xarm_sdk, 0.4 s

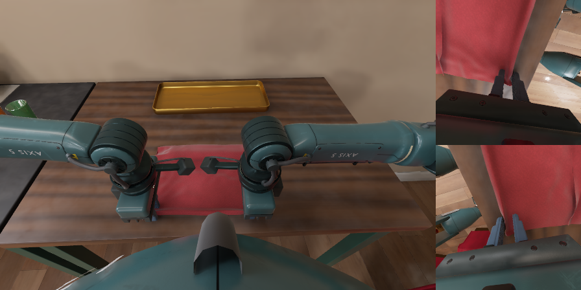R 307 -69 13, 1 -1 -100, 100 1 1, 20. L 302 139 13, 1 2 -100, -100 -3 -1, 17. Base. Head 0 48. Camera 107 0 437, 67 0 -74, 0 -100 0
right.set_servo_cartesian([307.1, -68.6, 12.9, 179.4, 0.4, 90.4])
right.set_gripper_position(152)
left.set_servo_cartesian([301.6, 138.7, 13.0, -179.7, 1.0, -88.5])
left.set_gripper_position(130)
base.move(0.0, 0.0, 0.0)
head.move(0.0, 48.0)

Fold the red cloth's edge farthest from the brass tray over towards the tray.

right.set_servo_cartesian([312.1, -68.5, 7.9, 180.3, 0.4, 90.6])
right.set_gripper_position(63)
left.set_servo_cartesian([307.6, 139.8, 10.0, -180.1, 1.0, -88.5])
left.set_gripper_position(27)
base.move(-0.1, 0.0, 0.0)
